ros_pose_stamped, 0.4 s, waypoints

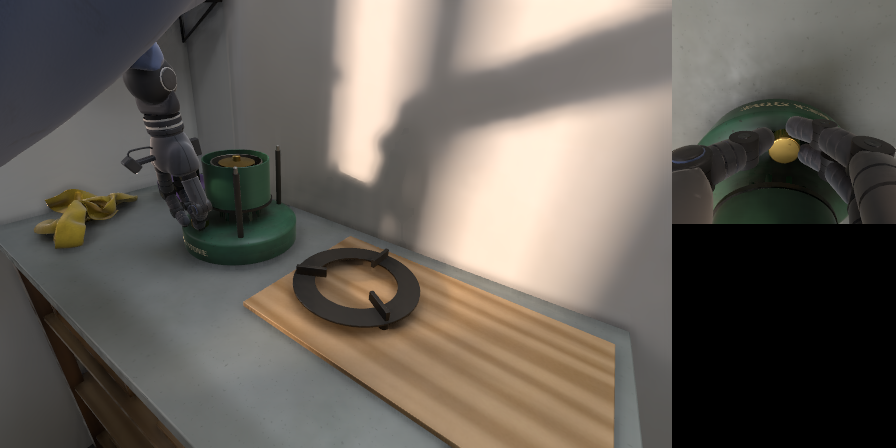R 622 243 923, 14 -1 -99, 14 99 1, 17, tips 0 -21 175, 15 11 174, -15 25 178. Camera 266 -331 1239, 75 48 -45, 56 -82 6
pose: {position: {x: 0.6224, y: 0.2428, z: 0.9231}, orientation: {x: 0.073, y: 0.995, z: 0.001, w: 0.069}}
gripper: {position: 0.0168}
thumb: {thumb_x: 0.0000, thumb_y: -0.0212, thumb_z: 0.1750}
index: {index_x: 0.0152, index_y: 0.0111, index_z: 0.1740}
middle: {middle_x: -0.0152, middle_y: 0.0251, middle_z: 0.1781}

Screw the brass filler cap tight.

pose: {position: {x: 0.6247, y: 0.2475, z: 0.9224}, orientation: {x: 0.241, y: 0.968, z: -0.015, w: 0.068}}
gripper: {position: 0.0148}
thumb: {thumb_x: 0.0000, thumb_y: -0.0213, thumb_z: 0.1751}
index: {index_x: 0.0152, index_y: 0.0120, index_z: 0.1740}
middle: {middle_x: -0.0152, middle_y: 0.0254, middle_z: 0.1781}
